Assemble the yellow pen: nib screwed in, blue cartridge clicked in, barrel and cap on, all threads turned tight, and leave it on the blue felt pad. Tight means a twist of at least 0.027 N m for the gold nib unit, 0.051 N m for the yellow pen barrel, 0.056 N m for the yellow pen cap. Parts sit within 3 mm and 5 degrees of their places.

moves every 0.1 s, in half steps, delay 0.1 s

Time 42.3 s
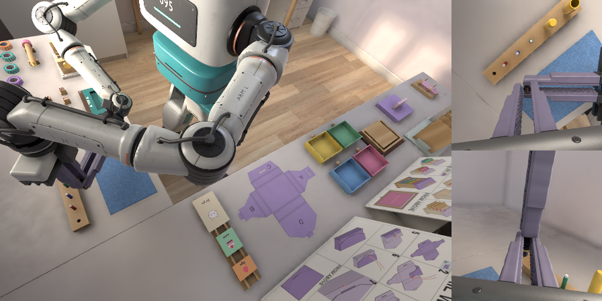C557 R427644302487506401401500513011e385608415 L427641303500600500491500600014e502577293

L498502500500384500500
L498504500500382500500e500500500
L500502500498380502500
L500502500498380502500
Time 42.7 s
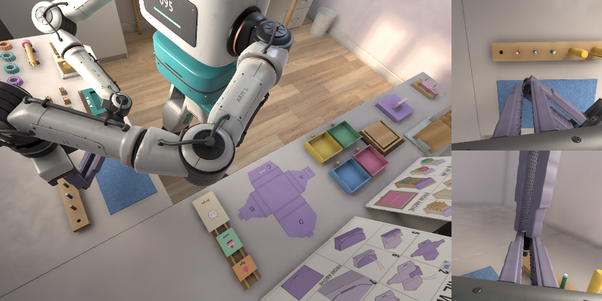C557 R427644302487506401401501513011e385608415 L427641303500600500420500559014e502578293

L498502500500380500500
L498502498500380500500
L498502500500380502500
L498502502500380502500e502502500
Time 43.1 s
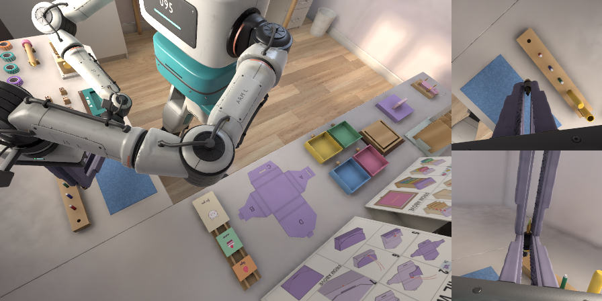C557 R426644302487506401401500513011e385608415 L427641303500600500404500474014e501580293

L498502502500382502500
L498502502500382500500
L498504502500380500500
L498502500500380502500
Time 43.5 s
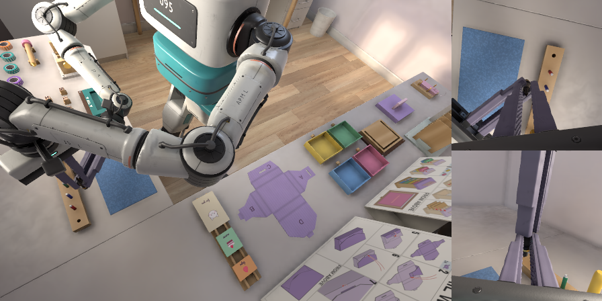C557 R427644302487506401401500513011e385608415 L427641303500600500460500408014e501581294

L498502500500382502500e504504499
L500502500500382502500
L498502500500382502500
L498502500500382502500
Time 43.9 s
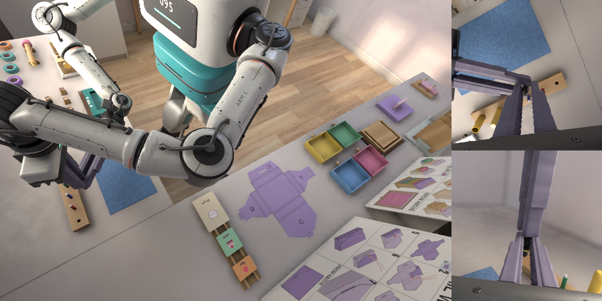C557 R427644302487506401401501513011e385608415 L427641303500600500548500412014e501583294

L500502500500382500500
L500502500500382500500
L498502500500382502500e498508502
L498502500500384502500
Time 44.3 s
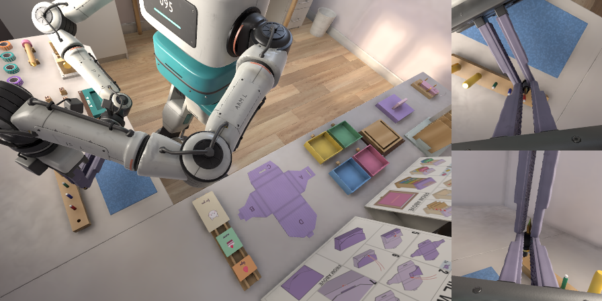C557 R427644302487506401401501513011e385608415 L427641303500600500598500483014e501585295

L498502500500384502500
L498502502500382502500e498510502
L498500502500382500500
L500500500500390500500
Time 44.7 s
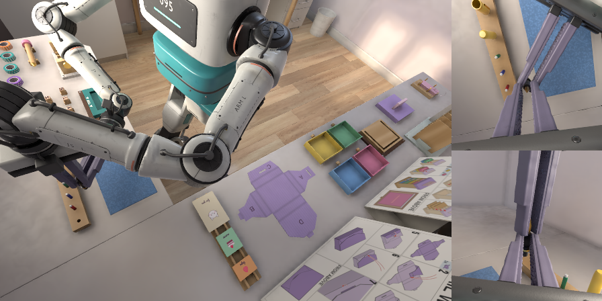C557 R427644302488506401401500512011e385608415 L427641303500600500575500566014e500587295

L500502500500432500500
hold
hold
L500502500500500502500
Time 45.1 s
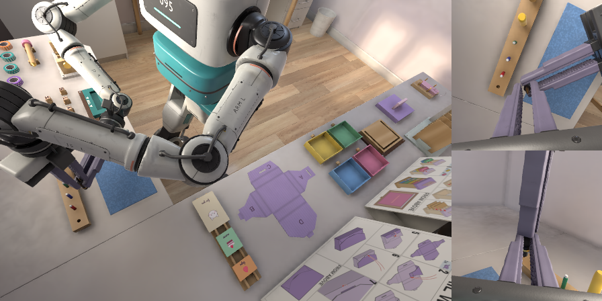C557 R427644302488506401401500513011e385608415 L427641303500600500542500591014e500588296

hold
hold
L500500500498500500486
hold
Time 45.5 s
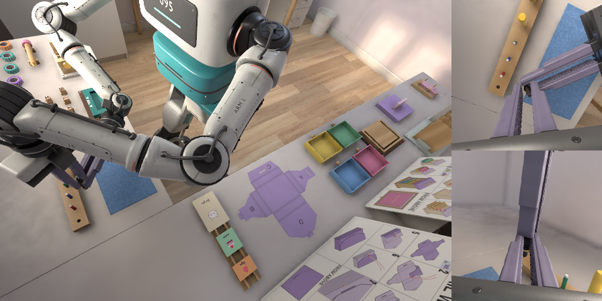C557 R427644302488506401401500513011e385608415 L427641303500600500542500591014e500589296

hold
hold
hold
hold
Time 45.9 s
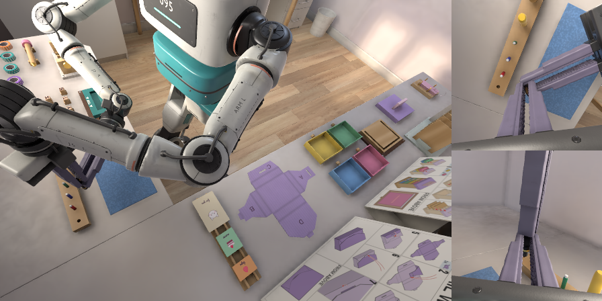C557 R427644302487506401401500513011e385608415 L427641303500600500542501591007e500589295

L500502500500508500500
L500502500500550498500
L500502500500594498500e503484495
L500502500500614498500
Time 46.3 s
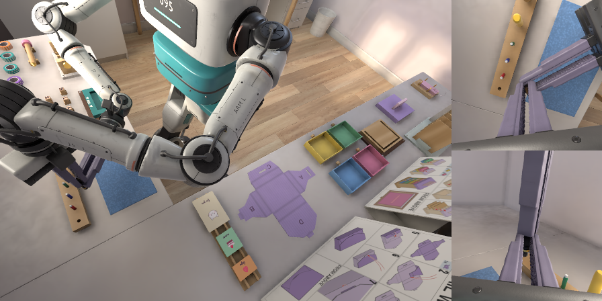C557 R427644302487506401401501513011e385608415 L427641303500600500565500576007e501587295

L500500500500616498500
L500502500500616498500
L500502500500618500500
L500502500500618500500e501486496
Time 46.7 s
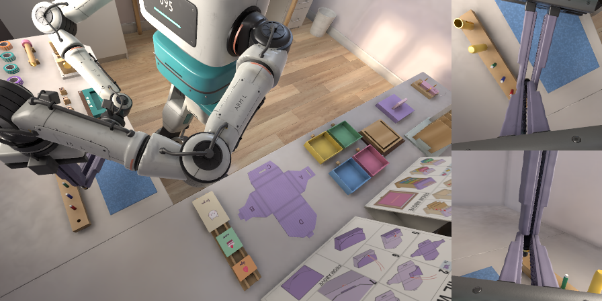C557 R427644302488506401401500513011e385608415 L427641303500600500600500498004e501585294

L500502500500618498500
L500502500500618498500
L500502500500616500500
R500498498 L500502500498616500500
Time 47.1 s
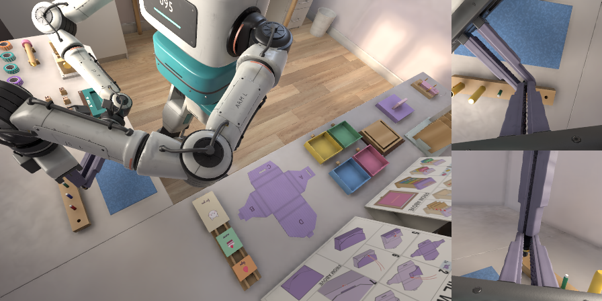C557 R427644302488506401401500513011e385608415 L427641303500600500561501421004e501583294

L500502500498618498500e502486498
L500504500500618498500
L500504500500616500500
L500502500500616500500
